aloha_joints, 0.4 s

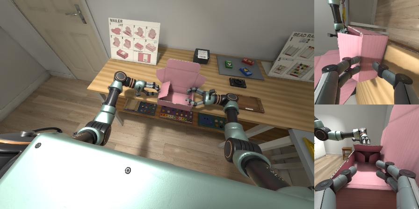R joints 31 8 50 93 -95 -15, 565 -81 76, -1 100 -7, 99 1 12, 41, tips 0 -30 145, 12 28 147, -12 28 146. L joints 21 13 79 75 -88 -78, 561 124 64, 16 -89 -44, -7 43 -90, 25, tips 0 21 145, 12 -22 147, -12 -20 146. Torso joints 671. Base. Head 13 57. Camera 117 19 619, 53 12 -84, 22 -97 0
[0.363, 0.226, 1.381, 1.316, -1.530, -1.357, 0.20, 0.000, 0.021, 0.145, 0.012, -0.022, 0.147, -0.012, -0.020, 0.146, 0.546, 0.145, 0.879, 1.615, -1.659, -0.264, 0.33, 0.000, -0.030, 0.145, 0.012, 0.028, 0.147, -0.012, 0.028, 0.146, 0.671, 0.000, 0.000, 0.000, 0.226, 1.000]

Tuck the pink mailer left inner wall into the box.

[0.401, 0.196, 1.386, 1.273, -1.559, -1.314, 0.28, 0.000, 0.021, 0.145, 0.012, -0.041, 0.151, -0.012, -0.021, 0.146, 0.551, 0.136, 0.822, 1.620, -1.659, -0.319, 0.34, 0.000, -0.032, 0.146, 0.012, 0.028, 0.147, -0.012, 0.027, 0.147, 0.670, 0.000, 0.000, -0.001, 0.226, 1.000]
